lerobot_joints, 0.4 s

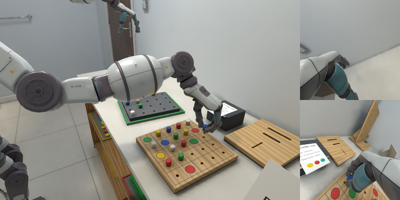R joints 42 35 3 62 -4 -79 62, 708 -744 83, 0 1 -100, 19 -98 -1, 10, tips 22 42 153, 33 72 154, 9 74 154. L joints 102 22 -95 76 59 -65 63, 878 -3 341, 0 0 -100, -100 0 0, 119, tips 22 14 152, 30 -130 154, 6 -130 154. Torso joints 549. Camera 174 -1078 512, 55 69 -47, 77 -64 -3
{"right_j1.pos": 41.5, "right_j2.pos": 34.7, "right_j3.pos": 2.8, "right_j4.pos": 62.0, "right_j5.pos": -4.0, "right_j6.pos": -79.5, "right_j7.pos": 62.3, "right_grip.pos": 8, "right_thumb_x.pos": 21.8, "right_thumb_y.pos": 42.5, "right_thumb_z.pos": 153.1, "right_index_x.pos": 33.4, "right_index_y.pos": 71.7, "right_index_z.pos": 154.5, "right_middle_x.pos": 8.7, "right_middle_y.pos": 73.7, "right_middle_z.pos": 154.3, "left_j1.pos": 101.7, "left_j2.pos": 21.8, "left_j3.pos": -95.2, "left_j4.pos": 76.4, "left_j5.pos": 58.8, "left_j6.pos": -65.4, "left_j7.pos": 63.2, "left_grip.pos": 100, "left_thumb_x.pos": 21.5, "left_thumb_y.pos": 13.5, "left_thumb_z.pos": 151.9, "left_index_x.pos": 29.9, "left_index_y.pos": -129.7, "left_index_z.pos": 153.6, "left_middle_x.pos": 5.8, "left_middle_y.pos": -130.2, "left_middle_z.pos": 154.5, "t1.pos": 548.8}

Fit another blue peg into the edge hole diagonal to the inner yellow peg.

{"right_j1.pos": 41.3, "right_j2.pos": 33.9, "right_j3.pos": 2.5, "right_j4.pos": 59.9, "right_j5.pos": -4.7, "right_j6.pos": -77.1, "right_j7.pos": 63.3, "right_grip.pos": 0, "right_thumb_x.pos": 21.9, "right_thumb_y.pos": 49.1, "right_thumb_z.pos": 151.0, "right_index_x.pos": 33.0, "right_index_y.pos": 69.3, "right_index_z.pos": 153.7, "right_middle_x.pos": 8.6, "right_middle_y.pos": 69.6, "right_middle_z.pos": 152.4, "left_j1.pos": 101.7, "left_j2.pos": 21.8, "left_j3.pos": -95.2, "left_j4.pos": 76.5, "left_j5.pos": 58.8, "left_j6.pos": -65.4, "left_j7.pos": 63.2, "left_grip.pos": 100, "left_thumb_x.pos": 21.5, "left_thumb_y.pos": 13.5, "left_thumb_z.pos": 151.9, "left_index_x.pos": 29.9, "left_index_y.pos": -129.7, "left_index_z.pos": 153.6, "left_middle_x.pos": 5.8, "left_middle_y.pos": -130.2, "left_middle_z.pos": 154.5, "t1.pos": 548.7}
